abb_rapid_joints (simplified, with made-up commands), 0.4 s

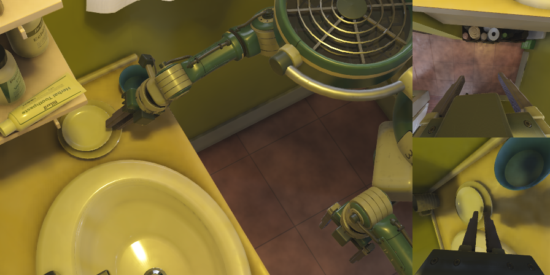R joints 38 55 -34 63 42 -58 -56, 447 -506 867, 44 -33 -83, -71 44 -55, 14. L joints 67 10 -87 108 68 -96 96, 241 -8 877, 0 0 -100, 0 -100 0, 80. Torso joints 567. Camera 718 41 2167, -29 -28 -92, -78 63 5
T_ROB_R: MoveAbsJ [38.5,55.4,-34.3,63.0,42.4,-58.2,-56.1], v10, fine, tool0;
T_ROB_R: g_MoveTo 13.7;
T_ROB_L: MoveAbsJ [66.7,10.0,-86.9,107.9,67.8,-95.8,96.2], v10, fine, tool0;
T_ROB_L: g_MoveTo 80.0;
Set_torso [566.7];

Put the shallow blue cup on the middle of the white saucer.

T_ROB_R: MoveAbsJ [35.2,62.0,-38.0,76.7,38.1,-60.8,-61.5], v150, fine, tool0;
T_ROB_R: g_MoveTo 30.6;
T_ROB_L: MoveAbsJ [66.7,10.0,-87.0,107.9,67.7,-95.8,96.2], v10, fine, tool0;
